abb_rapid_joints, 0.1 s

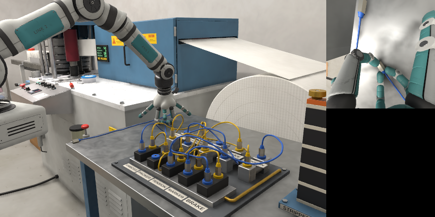R joints 15 55 76 17 40 119, 737 -137 808, 22 14 -97, -81 -52 -26, 22, tips 0 -18 133, 113 -36 129, 11 15 133, -12 16 133, -112 -37 130. Torso joints 654. Base. Camera -289 -756 1189, 82 50 -26, 51 -86 -3
MoveAbsJ [15.4,55.5,75.7,17.4,39.7,119.4], vmax, fine, tool0;
g_MoveTo 22.2;
Set_thumb [0.0,-18.2,132.9];
Set_index [113.3,-36.4,128.7];
Set_middle [11.1,15.2,132.9];
Set_ring [-12.3,16.1,132.6];
Set_little [-112.4,-36.6,129.6];
Set_torso [654.2];
Set_base [0.0,0.0,0.0];

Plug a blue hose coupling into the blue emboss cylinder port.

MoveAbsJ [15.4,53.8,76.2,17.0,40.8,120.0], vmax, fine, tool0;
g_MoveTo 19.1;
Set_thumb [0.0,-17.2,131.9];
Set_index [112.3,-36.4,129.7];
Set_middle [10.1,14.2,131.9];
Set_ring [-11.3,16.1,131.7];
Set_little [-113.6,-36.4,129.3];
Set_base [0.1,0.0,0.0];
